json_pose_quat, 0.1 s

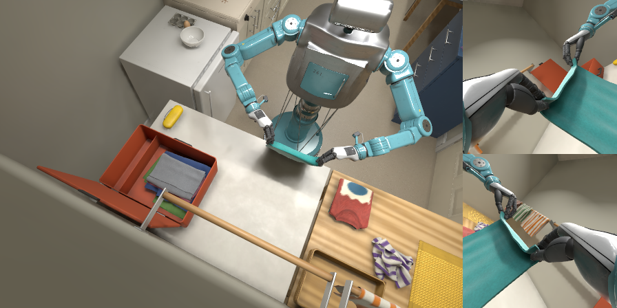R 601 -113 305, 43 51 -74, 48 57 67, 0, tips 20 45 125, 21 59 126, 5 49 125. L 600 113 307, 42 -52 -75, -48 57 -67, 0, tips 16 -40 125, 22 -51 126, 3 -48 124. Base. Camera 1129 -52 1278, -38 -17 -91, -44 90 2
{"right": {"position": [0.601, -0.113, 0.305], "rotation": [0.121, 0.318, 0.878, 0.336], "gripper": 0.000, "thumb": [0.020, 0.045, 0.125], "index": [0.021, 0.059, 0.126], "middle": [0.005, 0.049, 0.125]}, "left": {"position": [0.600, 0.113, 0.307], "rotation": [0.118, -0.317, 0.879, -0.337], "gripper": 0.000, "thumb": [0.016, -0.040, 0.125], "index": [0.022, -0.051, 0.126], "middle": [0.003, -0.048, 0.124]}, "base": [0.000, 0.000, 0.000]}

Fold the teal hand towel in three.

{"right": {"position": [0.623, -0.114, 0.292], "rotation": [0.123, 0.320, 0.877, 0.336], "thumb": [0.019, 0.078, 0.109], "index": [0.020, 0.037, 0.116], "middle": [0.005, 0.041, 0.120]}, "left": {"position": [0.622, 0.114, 0.292], "rotation": [0.122, -0.319, 0.877, -0.338], "thumb": [0.019, -0.071, 0.109], "index": [0.019, -0.030, 0.116], "middle": [0.005, -0.040, 0.119]}}
